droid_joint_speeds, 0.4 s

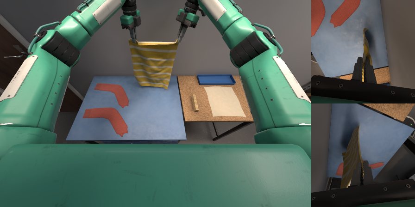R joints 91 14 -66 42 93 -109 -88, 757 -133 605, -20 28 -94, -86 -51 4, 3. L joints 91 15 -70 56 80 -107 106, 754 121 603, 0 -1 -100, 91 -40 0, 5. Torso joints 727. Base. Head 0 57. Camera 128 0 909, 54 0 -84, 0 -100 0

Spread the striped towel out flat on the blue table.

[0.21, -0.25, -0.02, -0.64, -0.08, -0.07, -0.40, 0.95, 0.16, -0.20, 0.01, -0.46, -0.05, -0.05, -0.04, 1.00, 0.000, 0.000, 0.000, 0.000, 0.00, 0.00]
